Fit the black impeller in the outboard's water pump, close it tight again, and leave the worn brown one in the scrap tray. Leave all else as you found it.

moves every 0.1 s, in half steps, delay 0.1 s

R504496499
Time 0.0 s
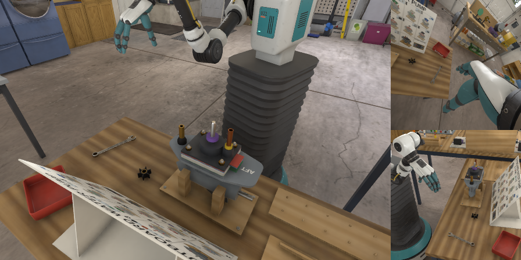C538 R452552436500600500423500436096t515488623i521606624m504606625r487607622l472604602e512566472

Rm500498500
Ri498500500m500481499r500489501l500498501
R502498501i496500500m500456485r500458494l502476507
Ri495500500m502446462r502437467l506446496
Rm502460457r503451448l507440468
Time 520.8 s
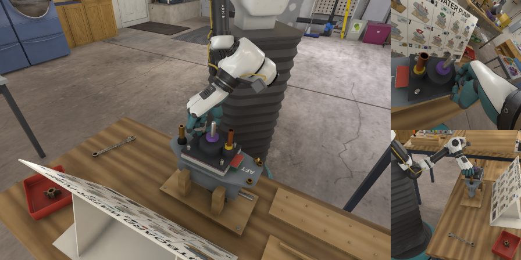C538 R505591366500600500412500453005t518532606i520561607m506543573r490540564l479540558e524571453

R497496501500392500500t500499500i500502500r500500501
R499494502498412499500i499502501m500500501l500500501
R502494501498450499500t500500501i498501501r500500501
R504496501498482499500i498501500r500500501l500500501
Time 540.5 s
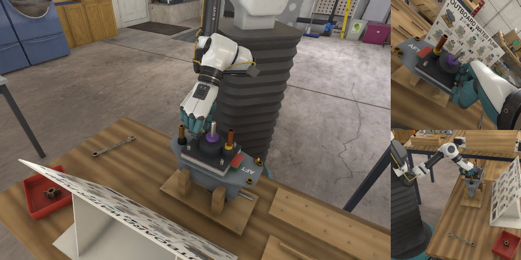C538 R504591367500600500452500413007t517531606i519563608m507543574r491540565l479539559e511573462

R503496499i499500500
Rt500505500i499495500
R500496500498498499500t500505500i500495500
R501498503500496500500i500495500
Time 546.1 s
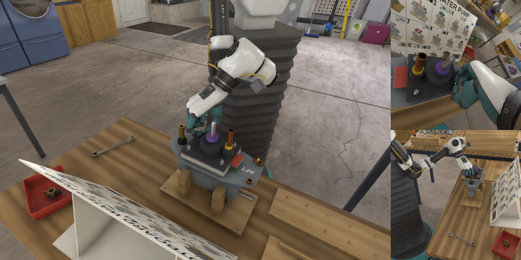C538 R505591366500600500409500459004t516532606i519559608m506543571r491540563l479539557e524571452

R497496501500398500500t501498501
R499494502500398500500i499502500
R501494503498430499500t500501499i499502500
R502496501m500500502r500500501l500500501
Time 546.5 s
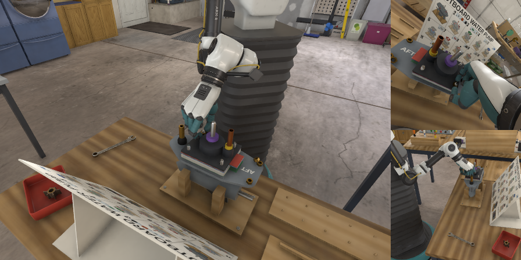C538 R504591367500600500449500414008t517530607i518562608m506543571r491540563l479539557e511573461

R504498499498494499500r500500502l500500502
Rm500500502
Rt501500500m500500502r499500502l500500502
R499496502500498500500t501504501i501494500
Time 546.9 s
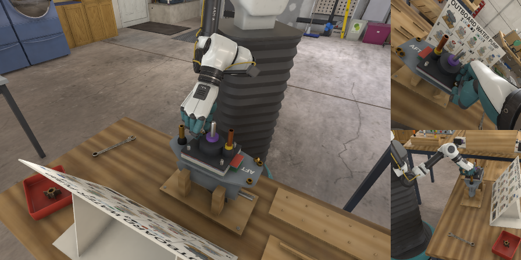C538 R505591366500600500451500413008t517530606i518564608m506543573r490540565l479539559e511574462

R499496502500496500500
Rt500504500i501494499
R502498501500500500500t500499499i500499499
R502498501500524500500t500504497i501494496m500500499r500501498l500500499
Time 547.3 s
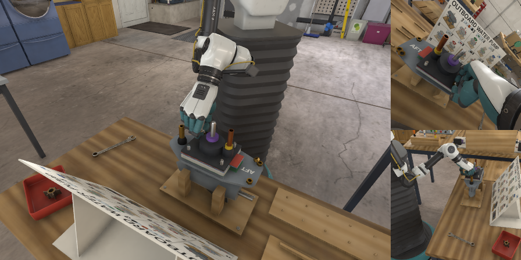C538 R504591366500600500453500412003t518533607i518559609m506543574r490540566l478539560e510573462

R503498503500560500500t501510494i502489493m500500497r500500497l501500497
R505498504500592500500t502514493i503486492
R506498502502608501500m500500497r500500497l501501497
R506498502501592503500t501507497i501493497m500500499r500500499l500501500
